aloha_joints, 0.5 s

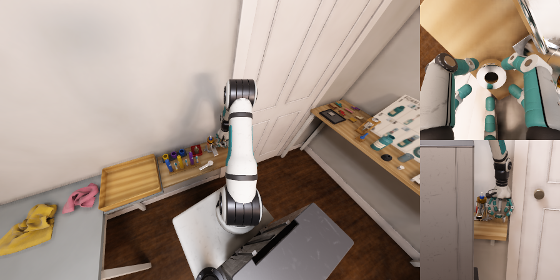R joints 33 49 99 0 32 -21, 514 -293 52, 0 0 -100, 98 -21 0, 68, tips 0 -42 147, 40 -13 147, 25 34 146, -25 34 147, -40 -13 146. Torso joints 759. Camera 7 145 900, 53 -33 -78, -53 -85 0
[0.574, 0.857, 1.730, 0.001, 0.550, -0.365, 0.43, 0.000, -0.042, 0.147, 0.040, -0.013, 0.147, 0.025, 0.034, 0.146, -0.025, 0.034, 0.147, -0.040, -0.013, 0.146, 0.759]

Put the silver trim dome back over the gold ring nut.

[0.570, 0.892, 1.706, -0.001, 0.544, -0.370, 0.43, 0.000, -0.042, 0.147, 0.040, -0.014, 0.147, 0.025, 0.034, 0.146, -0.024, 0.034, 0.147, -0.039, -0.013, 0.146, 0.759]
